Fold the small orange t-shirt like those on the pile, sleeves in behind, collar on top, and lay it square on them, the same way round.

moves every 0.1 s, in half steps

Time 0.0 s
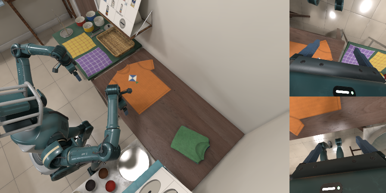C561 R449735361500600500566500425110e447692286 L370721418500600500435500576110e298678437

hold
B505498500
B517492500
B531485500
B539482500
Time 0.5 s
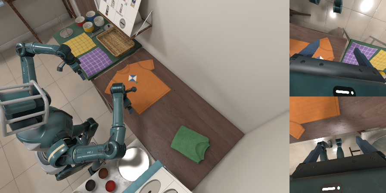C561 R458735364500600500566500425110e454692288 L379721421500600500435500576110e305678439

B539482500
B529486500
B514493500
hold
hold
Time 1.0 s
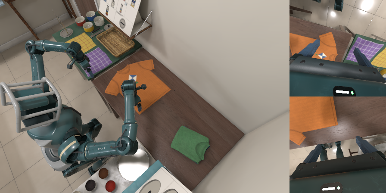C561 R469735367500600500566500425110e467692292 L390721424500600500435500576110e319678443

hold
hold
hold
hold
R502504501500506500496 L504506505500496500496
R504508505500510500492 L509512509500490500492
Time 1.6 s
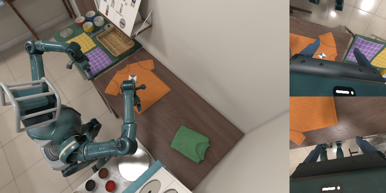C561 R469735367500600500565500424108e467692292 L390721424500600500434500575106e318679443

R506512505500514500500 L511518510500486500500
R505514507500518500496 L511520513500482500496
R507516508500522500500 L515522515500480500500
R509518509500522500496 L518524518500478500495
R509520509500524500500 L519526519500478500500
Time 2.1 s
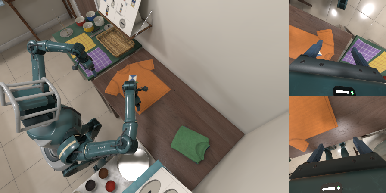C561 R471739369500600500551500414094e467693294 L394727428500600500422500563093e321680444

R509520509500528500495 L520530522500474500496
R511522510500528500500 L520532522500472500500
R511524510500530500496 L522532523500472500496e515502501
R512524511500532500500 L524534524500470500500e518500500
R511524513500532500496 L524534524501470498496
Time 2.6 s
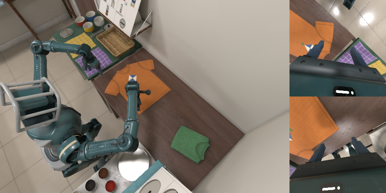C561 R474745371500600500526500403085e468694296 L400735434499600500409500541085e325681445

R511528513500534500500 L525536526501468498500
R511528513500534500496 L525538526500468500496
R511526513500534500500 L526538527500466500500
R511526513500534500496e498500512 L526538527500466500496
R513526514500536500500 L525538526500468500500
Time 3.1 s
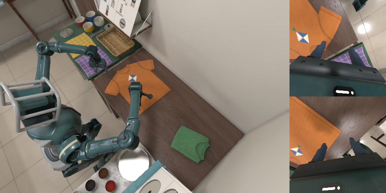C561 R477753375500600500494500400073e468696300 L407745441500600500401500511073e332684446

R513526514501536498496 L525538526500468500496
R512528511500534500500 L526538527501466498500e528508499
R512528511500534500496 L526536527501466498496
R511526513500534500500 L525536525500468500500
R511526513500534500495 L524536524500468500495
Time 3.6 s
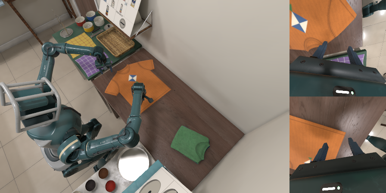C561 R480760378500600500462500407065e468698304 L414756448500600499402500480065e340688446

R511524513500532500500 L524534524500470500500
R512524511500530500496 L521534525502472501496e523530508
R511522510501528498500 L520532522502472501500e520532508
R511522510501528498496 L520530522501474498496e520524504
R509520509500526500500 L519526519501476498500
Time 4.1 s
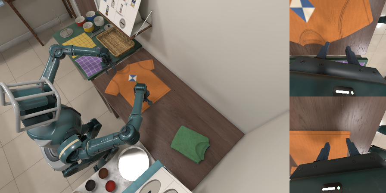C561 R483766381500600500438500422052e469701308 L420764454500600500411500455052e346694447

R507518508500524500496 L518526518500478500496
R507516508500520500500 L516524517500480500500
R507514508500518500496 L513520514500482500496
R506512505500516500500 L512516511501486498500
R504510505500512500500 L509514509501488498500
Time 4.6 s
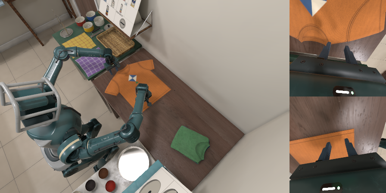C561 R485771383500600500424500435044e469703311 L424770458500600500420500440044e351698447

R501506503500506500500
L502502501500498500500
hold
hold
R502504501 L500506500
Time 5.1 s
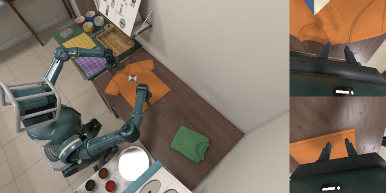C561 R485771383500600500422500437044e469703311 L424771459500600500422500437044e352699446

R502512501 L500514500
R502520501 L501520498
R502524501 L501524498
R501526503502502501500 L501526498
R501528503 L503528499
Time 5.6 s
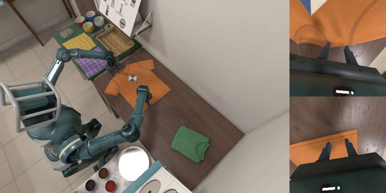C561 R485777384500600500422500437044e469705312 L425777458500600500422500437044e353701447

R502526501 L504528497e504522505
R502526501 L501526498e501524507
R501520503 L500520500
R501516503 L501516498
hold
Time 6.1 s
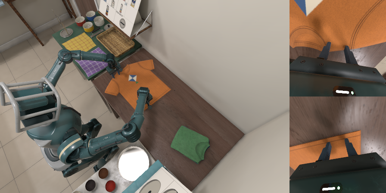C561 R486783384500600500422500438044e470708313 L425783458500600500422500437044e354706448

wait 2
L500500500
hold
R500502500 L500502500
R500504500 L500504500
R501506498 L500506500
R500508500 L500506500
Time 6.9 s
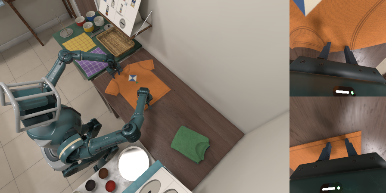C561 R486784384500600500422500438044e470709313 L425784458500600500422500437044e354706448

R500508500 L500506500
R500506500 L500506500
R500506500 L500508500
R500508500
R500508500
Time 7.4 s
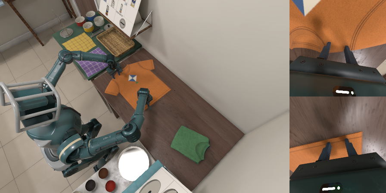C561 R486785384500600501422500438044e470710313 L425785458501600500422500437044e354707448

R500508500
R500510500 L500508500
R500510500500500500500
R500508500
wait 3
R500508500500500500495 L500508500499500502495
hold
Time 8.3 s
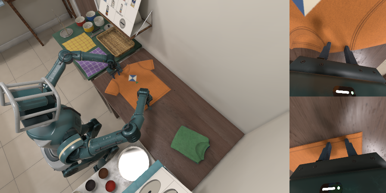C561 R486785384500600501422501438039e470710313 L425785458500600500422500437039e354707448

hold
hold
R500508500500500500494 L500506500500500500494
hold
R501508498 L497508501
hold
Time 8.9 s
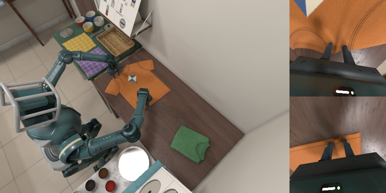C561 R486785384500600501422501438033e470710313 L425785458501600500422501437033e354707448

R501508498499500502496 L500508500499500502495
hold
hold
hold
R500508500498500499494 L498508499499500502495
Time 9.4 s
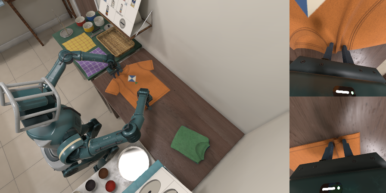C561 R486785384500600501422501438025e470710313 L425785458500600500422500437025e354707448

hold
hold
R501510498
R501508498500500500495 L500508500500500500495
hold
L497508501
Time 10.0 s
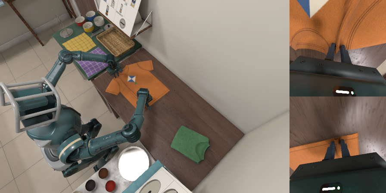C561 R486785384501600501422501438019e470710313 L425785458501600500422501437019e354707448

hold
R500510500499500502495 L497508501499500502495
hold
R501508498
hold
R501508498500500500495 L500510500501500503495
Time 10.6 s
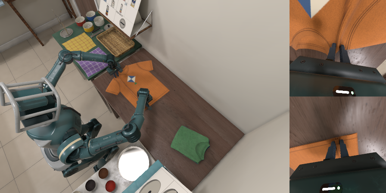C561 R486785384500600501422501438014e470710313 L425785458501600500422500437015e354707448

hold
L498508499
hold
R500510500498500499497 L497508501499500502497
hold
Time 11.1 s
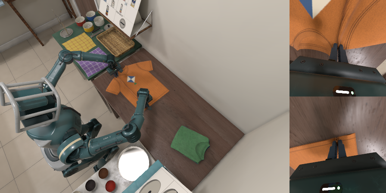C561 R486785384500600501422501438006e470710313 L425785458500600500422500437006e354707448

R501508498 L499510502
hold
L500508500500500500500
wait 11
R502510501
hold
R501508498
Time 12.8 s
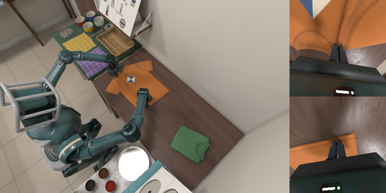C561 R486785384501600501422501438005e470710313 L425785458500600500422500437005e354707448

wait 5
R502510501499500502500
hold
R501508498
hold
hold
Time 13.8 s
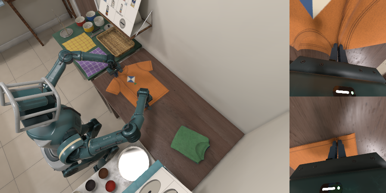C561 R486785384500600501422501438005e470710313 L425785458500600500422500437005e354707448

hold
hold
hold
R501510498
hold
hold
R501508498
hold
hold
hold
R501510498
hold
hold
R501508498
hold
hold
hold
R501510498
hold
hold
R501508498
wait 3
R501510498
hold
hold
R501508498
hold
hold
L497510501
hold
hold
R501502498 L497504501
R501496498 L498496499
R501490498500498500495 L498490499
R498482499 L498482499
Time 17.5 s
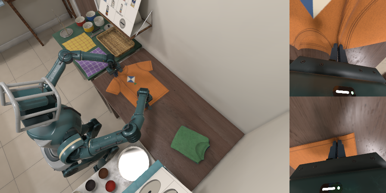C561 R486784384500600501422500437004e470710312 L425784458500600500422500437005e354706448

R498478499500500500500 L498478499
R498476499 L498476499
R497476496 L496476498
R497474496 L496474498
R496470498 L496472498499500502500
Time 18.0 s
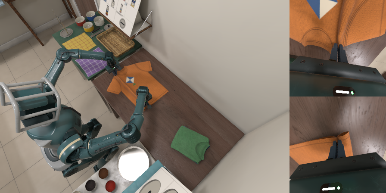C561 R485778383500600501422500437003e470707311 L424777457500600500422500437005e352703448

R496470498497498501500 L496472498
R496470495 L496468498
R496468495 L495466497
R494466495 L494466495
R496466495 L494466495
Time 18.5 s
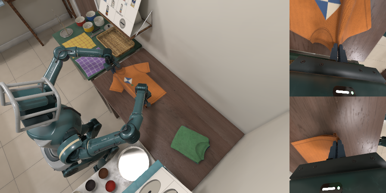C561 R484768382500600500422500437003e469703310 L423768456499600500422499437005e350699448

R494464495 L494466495
R492464494 L492464494
R491464491 L490462493
R491462491 L490462493
R489460490 L489460492
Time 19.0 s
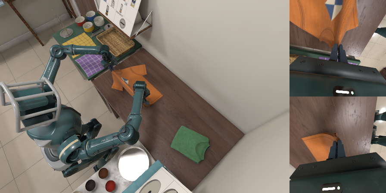C561 R482758380500600500422500437003e468698307 L421758454499600500422499437005e347695447

R487460491 L489462492e486476493
R486462488e492476489 L488460489
R488460489 L488460489
R486460488 L486460488
R486460488 L486460488
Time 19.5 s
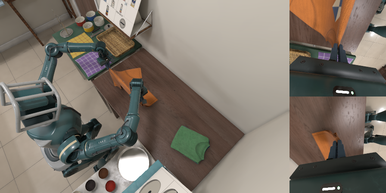C561 R478748378500600500422500437003e466693303 L417747451499600500422499437005e343689446

R486458488 L486458488
R484458487 L484458487
R484460487 L486458488
R486460488 L486460488
R486460488 L486460488
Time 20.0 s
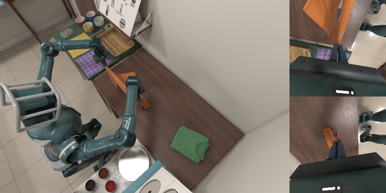C561 R474737375500600500422500437003e465689300 L414737449499600500422499437005e339684444

R486460488 L485460490
R488458489 L487458491
R488460489 L488460489
R486460488e489478492 L486460488e488480489
R486462488 L486462488e488480489
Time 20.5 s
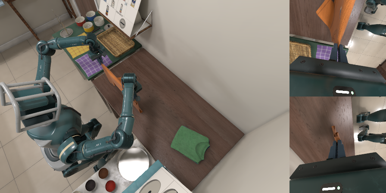C561 R470725371500600500422500437003e463684298 L410725445499600500422499437005e336680442

R486462488 L486462488e489482490
R488462489 L488462489
R488464489 L487462491
R488464489 L487464491
R489466492 L489464492
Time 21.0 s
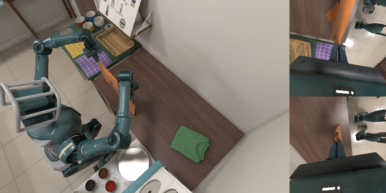C561 R467716369499600500422500437003e460680296 L406716443499600500422499437005e333676440

R489466492 L491466491
R490466493 L493466492
R492466494 L492468494
R494470495 L493470496
R496472495e484478501 L495470497
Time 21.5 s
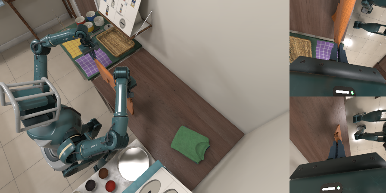C561 R465707367499600500422499437003e458677296 L404706441499600500422499437005e332673438

R497472496e480474499 L496470495
R496472495e482478500 L496472495
R496474498 L496476498
R498476499 L498478499
R498480499 L498480499
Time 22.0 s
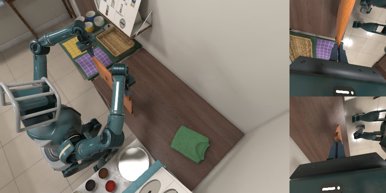C561 R464700366499600500422499437003e454672297 L403699440499600500422499437005e333671436

R499482497e486486501 L498480499
R498482499e484482501 L498482499
R498484499e486484501 L500484500
R500492500
hold
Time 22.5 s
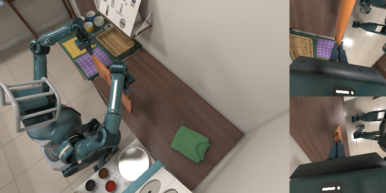C561 R464696366499600500422499437003e451669297 L403696440499600500422499437005e334670434

L500500500
hold
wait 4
R502504501 L500504500498500499500
R502508501 L502510501
R504512502 L503514504
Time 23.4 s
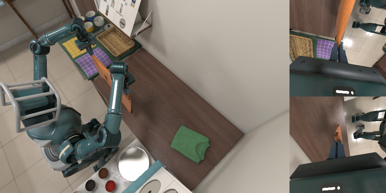C561 R464697366500600500422499437003e451669297 L403697440499600499422499437005e334670435

R505514503501500498500 L503514504501500498500
R504514505 L504514502
R506514505 L505514503
R510514507501500498500 L510514507501500498500e501500498
R511514510 L511514510
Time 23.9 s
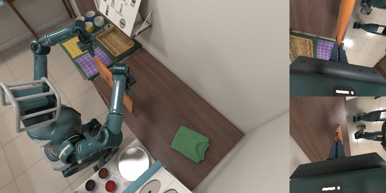C561 R466701368501600500422501437003e453671297 L405701441501600500422500437005e334672436

R512514511501500498500 L512514511503500499500
R516514513501500498500 L516514513503500499500
R518514514501500498500 L519514515501500498500
R519514515502500496500 L518516516502500496500
R518516516 L517516516
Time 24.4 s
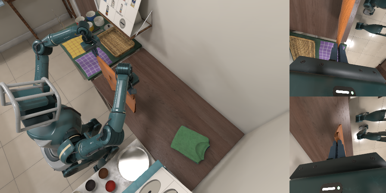C561 R470705371503600501422503437003e454672300 L409704445502600501422503437005e336673437

R517518516503500499500 L517518516503500499500
R518518514504500497500 L519518515504500497500
R519520515 L519520515
R517520516502500496500 L518520514502500496500
R518522516 L518522516
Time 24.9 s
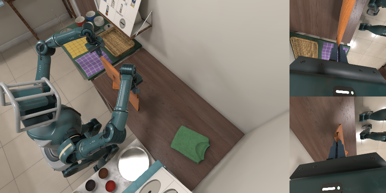C561 R475710375505600503422506437003e456675302 L414710449505600503422506437005e340675438

R519522515502500496500 L518522514502500496500
R519522515e503504508 L518524514
R519522515504500497500 L518524516504500497500
R517524516 L518522516
R519526515504500497500 L519524515502500496500
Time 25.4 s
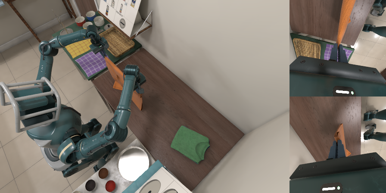C561 R480716379507600505423508437003e457677305 L419716453507600505422508438005e343678439

R519524515 L519524515502500496500
R518522514502500496500 L517524516
R518524516502500496500 L517524516504500497500
R518524516502500496500 L519524515
R517524516502500496500 L519524515502500496500
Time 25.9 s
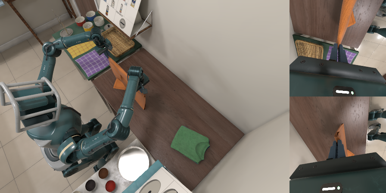C561 R485723383509599507423511438003e459680308 L424723457509599507423511438005e346681440

R519524515504500497500 L518524514502500496500
R519522515504500497500 L517524516504500497500
R518522514504500497500 L517522516504500497500
R517522516502500496500 L517522516
R518522514502500496500 L518522514502500496500
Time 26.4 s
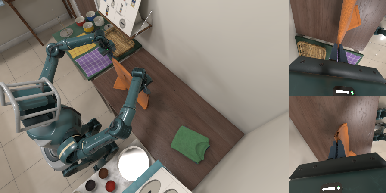C561 R489729387511599509423515438003e460683310 L428728460512599509423515438004e349685441

R518522514502500496500 L518522514
R516520513504500497500 L516522513504500497500
R515522515504500497500 L514522512504500497500
R514520512502500496500 L514520512
R514520512502500496500 L514520512502500496500e510506498
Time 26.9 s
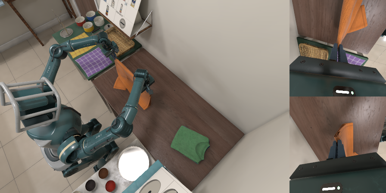C561 R493735390514598511423518438003e461687313 L433734464514598511423518438004e352688441

R514518512502500496500 L514518512
R513518509 L513516509502500496500
R513516509504500497500 L513516509
R513516509 L511516510503500499500
R511514508 L511514510503500499500
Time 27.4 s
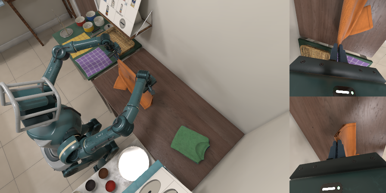C561 R497740393516598513424521438003e462689315 L437739467516598512424520439004e355690441

R509512509501500498500 L509514509
R507512508 L508512506501500498500
R508512506501500498500 L508512506
R508510506 L508510506501500498500
R506508505501500498500 L507508504
